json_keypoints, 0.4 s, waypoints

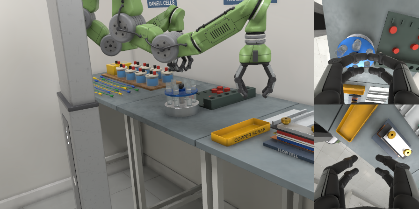R 338 -527 205, 0 0 -100, 79 -61 0, 42, tips 19 -28 146, 18 29 146, -18 29 147, -18 -29 147. L 372 38 175, 3 -6 -100, 95 32 1, 0, tips 18 8 130, 18 -5 130, -18 -13 131, -18 13 131. Base. Camera -345 -1391 508, 36 89 -29, 91 -40 -8
{"right": {"points": [338.5, -527.5, 325.4, 313.3, -508.5, 205.5, 362.5, -546.1, 205.2], "thumb": [18.9, -28.4, 146.2], "index": [18.4, 29.5, 146.4], "middle": [-18.4, 29.4, 146.8], "ring": [-18.4, -29.3, 146.6]}, "left": {"points": [368.6, 45.1, 294.7, 381.9, 41.3, 175.0, 363.0, 34.8, 174.8], "thumb": [18.4, 8.1, 130.1], "index": [18.4, -5.0, 130.4], "middle": [-18.4, -13.0, 131.1], "ring": [-18.4, 12.5, 130.9]}, "base": [0.0, 0.0, 0.000]}

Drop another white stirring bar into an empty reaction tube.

{"right": {"points": [338.5, -527.4, 325.3, 313.3, -508.4, 205.4, 362.7, -546.2, 205.2], "thumb": [18.9, -27.7, 146.1], "index": [18.4, 29.5, 146.6], "middle": [-18.4, 29.7, 147.0], "ring": [-18.4, -29.0, 146.5]}, "left": {"points": [294.8, 40.3, 285.5, 306.6, 36.8, 165.7, 287.6, 30.4, 165.7], "thumb": [18.4, 6.1, 129.1], "index": [18.4, -2.8, 129.1], "middle": [-18.4, -9.0, 129.3], "ring": [-18.4, 8.7, 129.6]}, "base": [0.1, -0.2, 0.000]}
